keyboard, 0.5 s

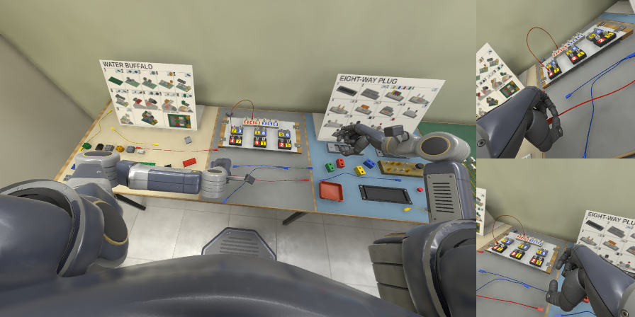R 349 483 326, -50 87 5, 9 0 100, 12, tips 17 28 107, 18 66 108, 6 43 74, -10 40 66, -21 39 59. L -44 632 276, 4 100 0, -1 0 -100, 0, tips 18 -37 106, 19 -52 108, 7 -45 63, -10 -42 56, -22 -42 51. Base. Camera 731, 0 87 49, 100 0 0

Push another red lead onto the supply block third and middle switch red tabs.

R> d1 r23 s1 L> d61 r97 w27 e2 l3
